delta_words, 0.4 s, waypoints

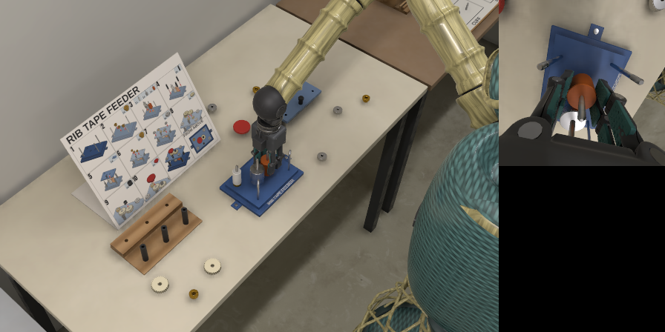R 56 1412 1149, 0 100 0, 76 0 -65, 38. Base. Camera 1486, 0 78 63, 100 0 0

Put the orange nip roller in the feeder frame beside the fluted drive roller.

R right 0 tipaway 0 open 12
